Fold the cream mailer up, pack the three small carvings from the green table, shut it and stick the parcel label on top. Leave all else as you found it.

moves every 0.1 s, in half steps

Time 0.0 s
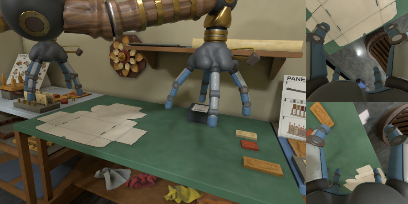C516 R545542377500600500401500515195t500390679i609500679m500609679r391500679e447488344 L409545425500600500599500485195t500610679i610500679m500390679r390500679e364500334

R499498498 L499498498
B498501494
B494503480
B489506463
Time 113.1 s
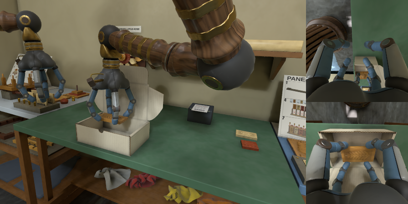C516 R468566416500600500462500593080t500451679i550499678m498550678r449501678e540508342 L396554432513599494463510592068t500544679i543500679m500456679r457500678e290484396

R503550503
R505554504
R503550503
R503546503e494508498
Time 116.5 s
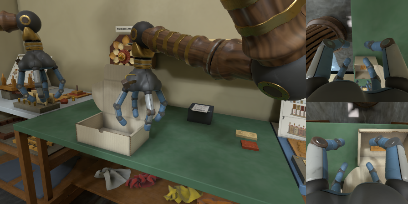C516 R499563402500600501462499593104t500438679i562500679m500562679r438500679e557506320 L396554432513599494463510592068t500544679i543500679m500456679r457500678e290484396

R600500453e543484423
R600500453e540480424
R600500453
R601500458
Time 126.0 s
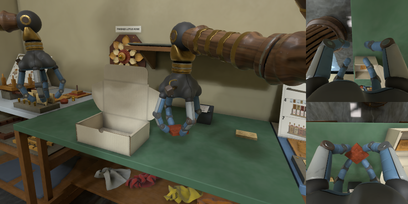C516 R524564392500600500463500593054t500462677i537499677m500536676r463499677e567503295 L396554432513599494463510592068t500544679i543500679m500456679r457500678e290484397

R398500538
R399500542
R399500542
R399502542502500501500e458514582
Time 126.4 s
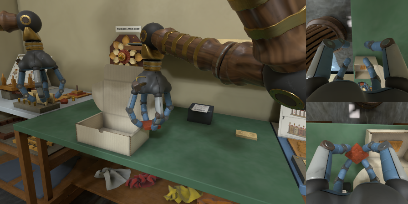C516 R501564401500600499462501593054t500462677i537499677m500536676r463499677e559508313 L396554432513599494463510592068t500544679i543500679m500456679r457500678e290484397

R401502543e456510581
R403500541e453508580
R401500541e447508579
R403500541e446504574
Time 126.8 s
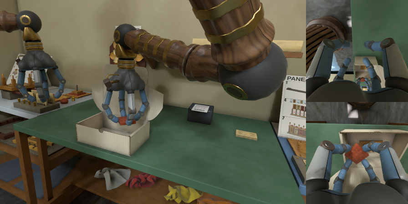C516 R479565411500600499462501593054t500462677i537499677m500536676r463499677e548510331 L396554432513599494463510592068t500544679i543500679m500456679r457500678e290484397

R417500535e451502563
R439500526e462500546
R470500512
R493498502
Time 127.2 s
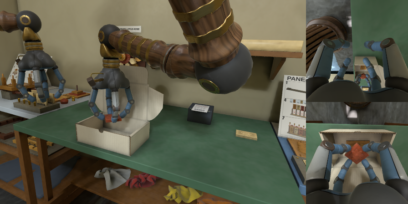C516 R468565416500600500462501593054t500462677i537499677m500536676r463499677e539510341 L396554433513599494463510592068t500544679i543500679m500456679r457500678e290484397

hold
hold
Rr506501498
hold
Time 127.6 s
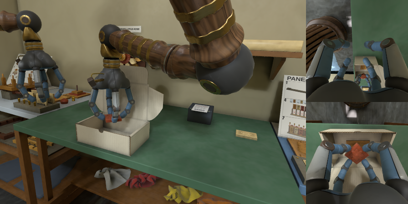C516 R468565416500600500462500593054t500462677i537499677m500536676r463499677e540510341 L396554432513599494463510592068t500544679i543500679m500456679r457500678e290484396

hold
R502500499
hold
hold
hold
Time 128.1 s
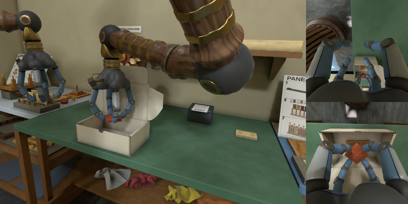C516 R468565416500600500462500593054t500462677i537499677m500536676r463499677e540510341 L396554432513599494463510592068t500544679i543500679m500456679r457500678e290484396

R502520501i494502498
R503542505
R503554505t500501500
R503556505i494501498
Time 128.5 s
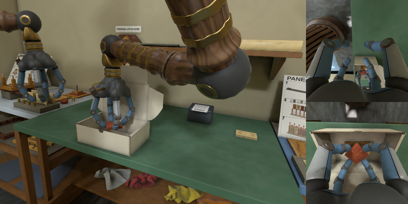C516 R469575417500600500462500593055t500462677i537500677m500536676r463499677e538512340 L396554432513599494463510592068t500544679i543500679m500456679r457500678e290484396

R501554502e491510495
R502546501e495508496
R502532499e495506496
R501520498
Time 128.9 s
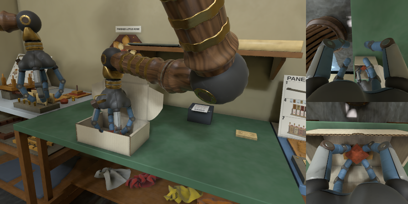C516 R469584418500600500462500593055t500462677i537500677m500536676r463499677e537514338 L396553432513599494463510592068t500544679i543500679m500456679r457500678e290484396

R501510498
Rr505502498
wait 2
R501498498
Rt500502499
hold
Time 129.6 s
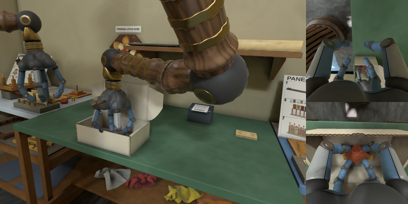C516 R469584418500600500462500593054t500462677i537500677m500536676r463500676e536514338 L396554432513599494463510592068t500544679i543500679m500456679r457500678e290484396

hold
hold
Rr505501498
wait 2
Rt500501500i496500499m500497499r504501499
Ri499500500m500499500r501500500
Rt500499500i501500500m500501500r499500500
Rt500499500i501500500m500501500r499500500
Rt500498500i502500500m500502500r498500500
Rt500498500
Rt500499500r498500500
hold
Ri501500500m500501500r498500500
Rt500498501i504500501m500504501r497500501
R501494496t500497501i505500501m500505502r496500502
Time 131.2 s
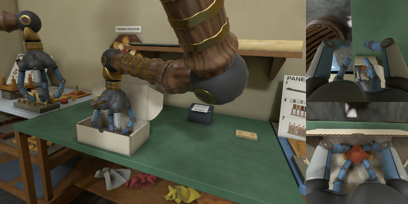C516 R469584418500600500462500593061t500459677i541500677m500540677r459499677e536514338 L396554432513599494463510592068t500544679i543500679m500456679r457500678e290484396

R500476494t500496501m500505502r496500502
R498454491i503500501
R497430489
R497418489m500501500
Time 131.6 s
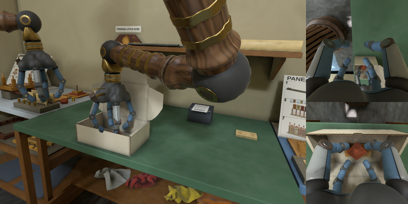C516 R468575417500600501462499593069t500455678i545500678m500544679r456499679e538513339 L396554432513599494463510592068t500544679i543500679m500456679r457500678e290484396

R498426491m500501500r499501500e515474521
R498446491e520466524
R500470494e514474518
hold
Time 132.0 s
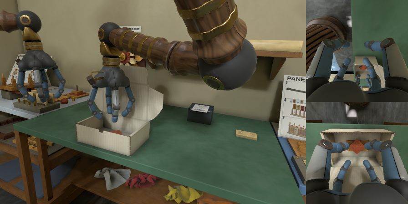C516 R468563415500600501462499593070t500455678i545500679m500545679r455500679e541507342 L396554432513599494463510592068t500544679i543500679m500456679r457500678e290484396

hold
hold
R527498487t500502500i497500500m500497500r503500500
R555498474t500508500i492500500m500492500r508500500
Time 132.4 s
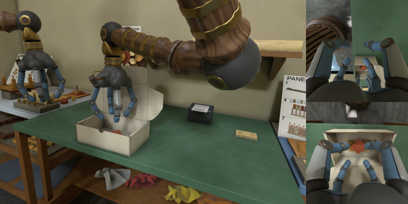C516 R472563414500600500462500593068t500456678i544500679m500544679r456500679e543507341 L396554433513599494463510592068t500544679i543500679m500456679r457500678e290484396

R581500463t500511500i489500500m500489500r511500500
R595500456t500511500i488500500m500488500r512500500e554496428
R600500453t500511500i488500500m500488500r512500500e557490424
R600500453t500511500i488500500m500488500r512500500e553488423
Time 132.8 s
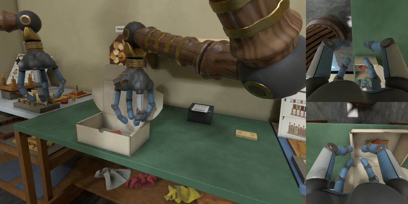C516 R492563405499600501462499593039t500471678i530500679m500530679r470500679e554507325 L396554432513599494463510592068t500544679i543500679m500456679r457500678e290484396

R600500453t500511501i488500500m500488500r512500500e546486424
R600500453t500502499i495500498m500495498r505500498e543484423
R602498454t500501500i498500500m500498500r502500500e538482423
R602500454t500501500i499500500m500499500r501500500e536480425
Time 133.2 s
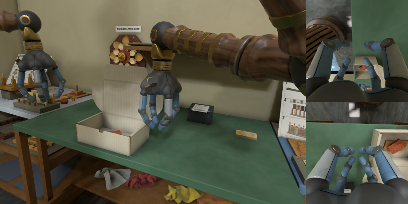C516 R514563395499600501462499592026t500477679i522500679m500522679r478500679e564504306 L396554432513599494463510592068t500544679i543500679m500456679r457500678e290484396

R602500456t500506499i494500498m500494498r506500498e531478426
R603500460502500499500t500501500i498500500m500498500r502500500e526476428
R603502473507502496500t500501499i498500499m500498499r502500499e521478431
R606504486512502493500t500503499i495500498m500495498r505500498e517480438
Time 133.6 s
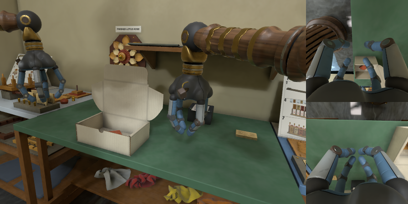C516 R537564389501600505463496593019t500480678i519500678m500519678r481500678e570499289 L396553432513599494463510592068t500544679i543500679m500456679r457500678e290484396

R605508503517500492500t500501500i499500500m500499500r501500500
R606510515522500489500t500503499i496500498m500496498r504500498
R604510523524502488500t500505497i492500496m500492496r508500496
R603510527527502487500t500498501i503500502m500503502r497500502
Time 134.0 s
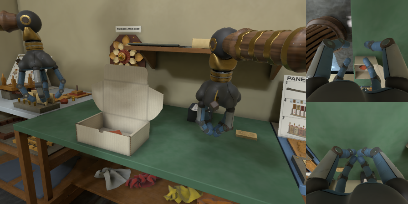C516 R558566393507598518462486592010t500484676i514500675m500514675r486500675e572497277 L396553432513599494463510592068t500544679i543500679m500456679r457500678e290484396

R602510529529500485500
R602512531529500485500
R602512531529502487500t500499501e489510472
R601512533529502487500e489510480
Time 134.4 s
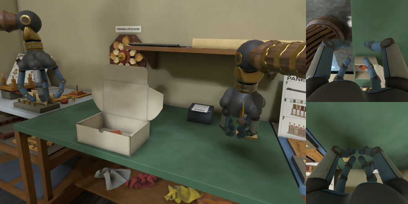C516 R584569401517590539461470587019t500480679i519499679m500519679r481500679e570499270 L396553432513599494463510592068t500544679i543500679m500456679r457500678e290484396

R595512539526500489500e489512495
R585514547524500490500e493514517
R571516559517502492500e501510542
R555518570510502494500e504504566
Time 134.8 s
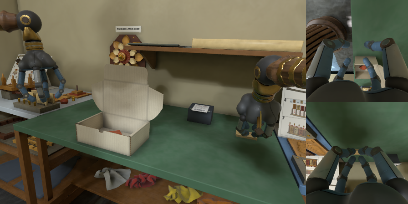C516 R602573413521583551459460582019t500480679i519499679m500519679r481500679e569500273 L396553432513599494463510592068t500544679i543500679m500456679r457500678e290484397

R543516576e508496581
R534516578e507492587
R528514572502500499500e506490583
R521512560e501490571
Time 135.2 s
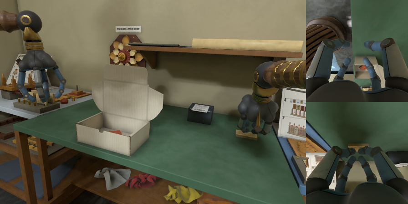C516 R609576427522582552458460581019t500480679i519499679m500519679r481500679e571498290 L396554432513599494463510592068t500544679i543500679m500456679r457500678e290484397

R509506534e498496543
Re497500518
hold
hold
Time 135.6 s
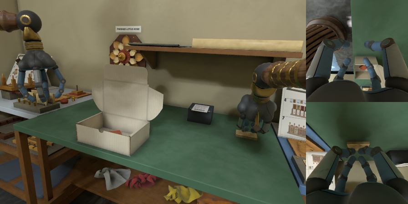C516 R611577432522582553458459581019t500480679i519499679m500519679r481500679e571497295 L396553432513599494463510592068t500544679i543500679m500456679r457500678e290484396

hold
hold
R498500501
R496498501
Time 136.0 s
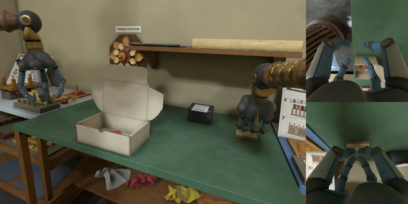C516 R611577432522582553458459581019t500480679i519499679m500519679r481500679e571498295 L396554432513599494463510592068t500544679i543500679m500456679r457500678e290484396

hold
hold
hold
R504502522
R510508544
